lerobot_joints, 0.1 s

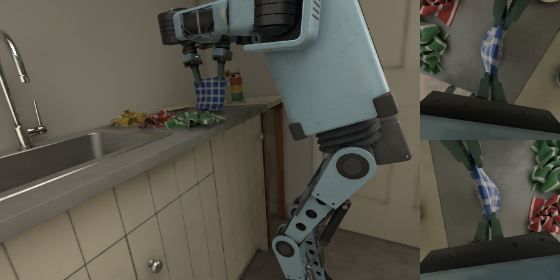R joints 119 13 -94 73 108 -98 -132, 513 -54 1065, -18 -4 -98, -21 98 0, 7. L joints 114 -1 -83 95 86 -99 108, 407 -81 1067, 18 4 -98, 22 -98 0, 7. Torso joints 463. Base. Camera -146 803 1064, 57 -77 -26, -82 -56 -12
{"right_j1.pos": 119.5, "right_j2.pos": 12.7, "right_j3.pos": -94.2, "right_j4.pos": 72.8, "right_j5.pos": 107.8, "right_j6.pos": -98.3, "right_j7.pos": -131.6, "right_grip.pos": 7, "left_j1.pos": 114.4, "left_j2.pos": -0.8, "left_j3.pos": -83.2, "left_j4.pos": 95.0, "left_j5.pos": 85.6, "left_j6.pos": -99.4, "left_j7.pos": 107.7, "left_grip.pos": 7, "t1.pos": 463.2, "forward.pos": 0.0, "left.pos": 0.0, "turn_left.pos": 0.0}

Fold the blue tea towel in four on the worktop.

{"right_j1.pos": 121.2, "right_j2.pos": 9.5, "right_j3.pos": -93.2, "right_j4.pos": 68.7, "right_j5.pos": 109.0, "right_j6.pos": -100.2, "right_j7.pos": -132.0, "right_grip.pos": 5, "left_j1.pos": 117.7, "left_j2.pos": 1.9, "left_j3.pos": -82.6, "left_j4.pos": 96.7, "left_j5.pos": 89.6, "left_j6.pos": -99.6, "left_j7.pos": 107.1, "left_grip.pos": 6, "t1.pos": 463.3, "forward.pos": 0.2, "left.pos": 0.2, "turn_left.pos": 0.0}
